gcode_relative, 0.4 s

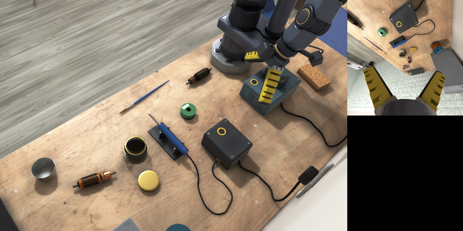R 306 259 335, 33 -18 -93, 58 81 5, 88. Camera 767 458 852, -41 -38 -83, -76 65 8

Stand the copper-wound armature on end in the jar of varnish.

G91 G1 X73.8 Y-30.7 Z-29.5 A-2.5 B-3.5 C0.9 S82.1
